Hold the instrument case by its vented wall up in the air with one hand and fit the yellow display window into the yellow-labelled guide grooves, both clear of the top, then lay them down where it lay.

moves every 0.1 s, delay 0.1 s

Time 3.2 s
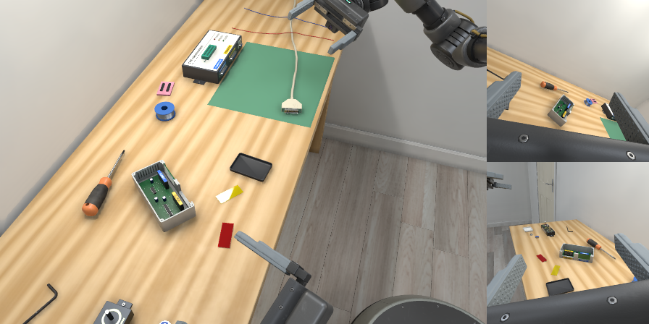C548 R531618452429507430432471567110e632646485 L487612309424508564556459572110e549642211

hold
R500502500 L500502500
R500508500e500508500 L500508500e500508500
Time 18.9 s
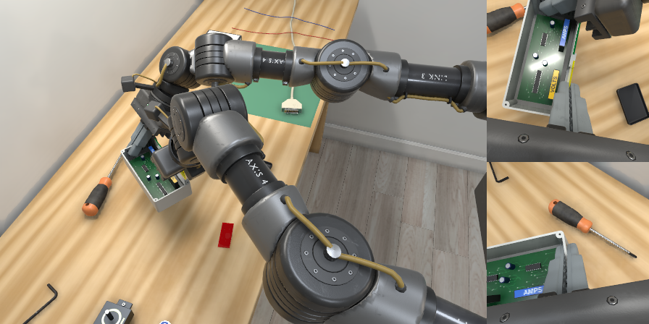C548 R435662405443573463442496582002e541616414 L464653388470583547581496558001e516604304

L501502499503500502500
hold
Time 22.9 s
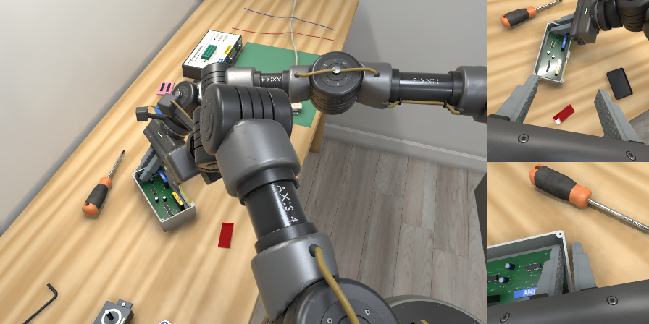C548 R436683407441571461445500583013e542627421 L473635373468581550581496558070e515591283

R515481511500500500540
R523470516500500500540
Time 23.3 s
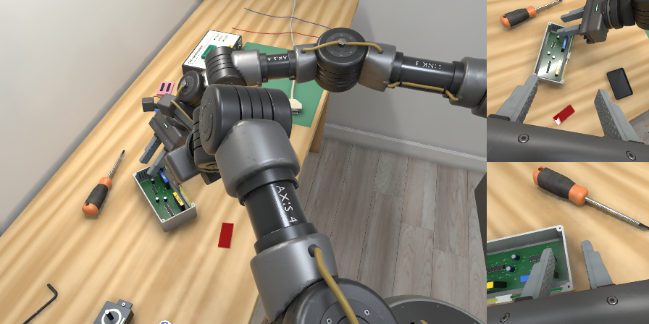C548 R443674412441571461445500584056e548618442 L473635374468581550581496558070e515591283

R531463520
R526469517
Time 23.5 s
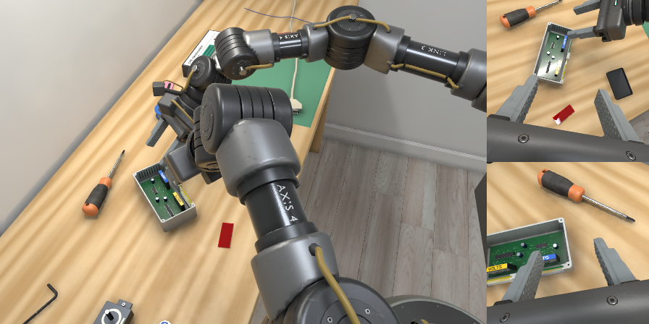C548 R448668415441570461445500584069e554613451 L473635374468581550581496558070e515591283

R520478512
R510488506
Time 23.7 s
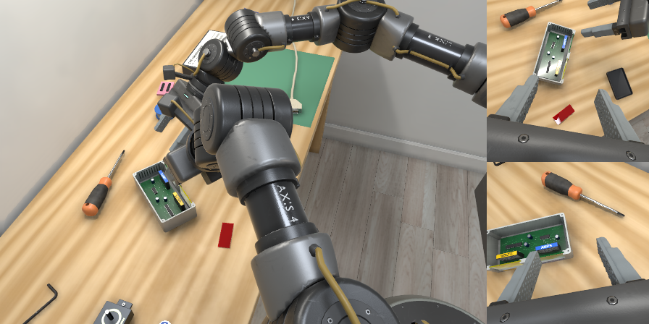C548 R453662418440570461445500584069e558610456 L473635373468581550581496558070e515591283

R504495502
hold
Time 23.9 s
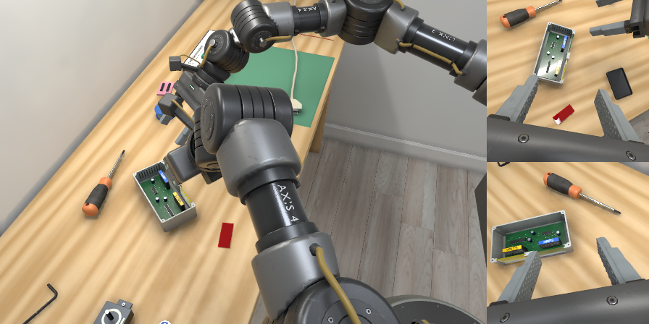C548 R455660420441570461445500584069e558609457 L473635373468581550581496558070e515591283

hold
hold
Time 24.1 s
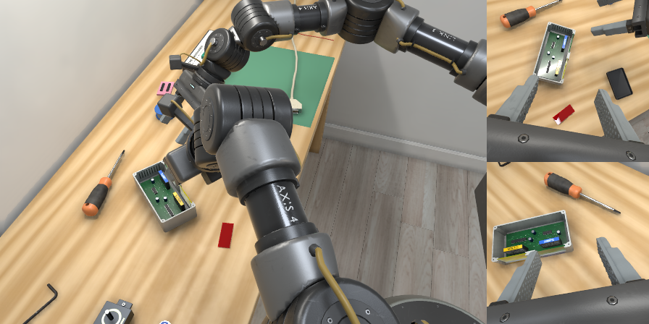C548 R455660419441571461445500583069e558609457 L473635373468581550581496558070e515591283

hold
hold
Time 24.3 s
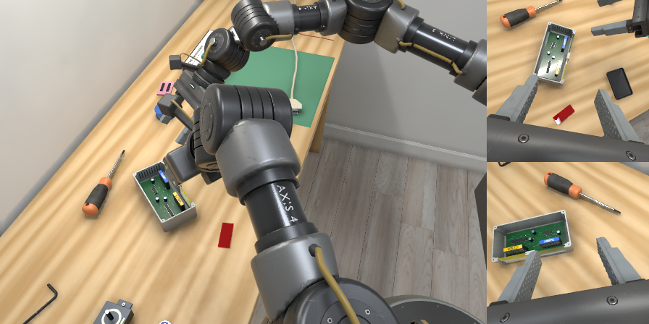C548 R455660420441571461445500583069e558609457 L473635373468581550581496558070e515591283

hold
R500500500
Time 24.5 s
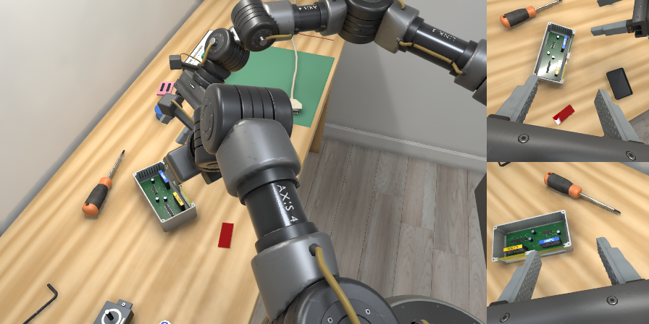C548 R455660419441571461445500583069e558609457 L473635373468581550581496558070e515591283

hold
hold
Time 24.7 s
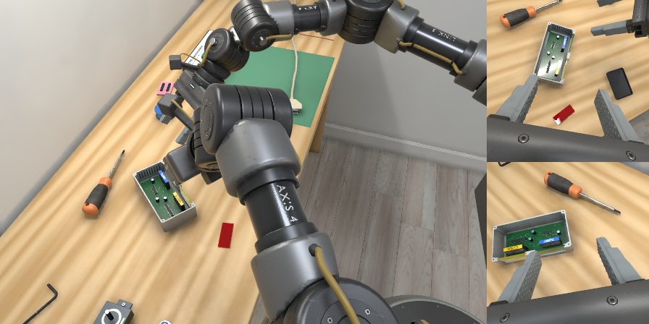C548 R455660420441571461445500583069e558609457 L473635373468581550581496558070e515591283

done
